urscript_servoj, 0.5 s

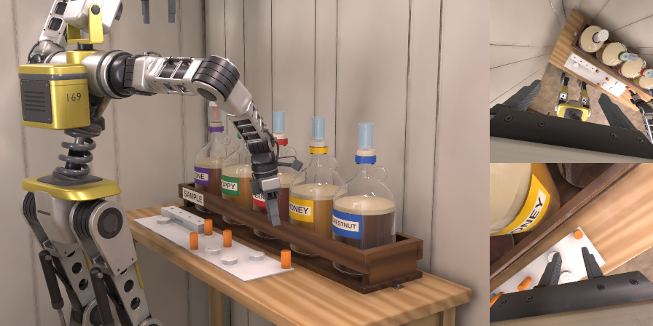R joints 78 103 -118 117 62 -50 67, 252 -482 136, 13 -11 -99, -66 -75 0, 39. L joints 150 12 -127 56 -32 111 -145, 427 123 671, 0 0 -100, 0 -100 0, 110. Torso joints 460. Base. Camera -1051 -1481 589, 75 63 -18, 64 -77 -1
servoj([1.3692, 1.7926, -2.0556, 2.0380, 1.0761, -0.8726, 1.1670]) # right
rq_move(165) # right
servoj([2.6247, 0.2013, -2.2087, 0.9800, -0.5645, 1.9290, -2.5258]) # left
rq_move(0) # left
set_torso([0.460])
set_base([0.000, 0.000, 0.0000])

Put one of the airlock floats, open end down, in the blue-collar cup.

servoj([1.2795, 1.6652, -2.1360, 1.8318, 1.0782, -0.6592, 1.1528]) # right
servoj([2.6252, 0.2035, -2.2087, 0.9858, -0.5645, 1.9257, -2.5245]) # left
set_torso([0.461])
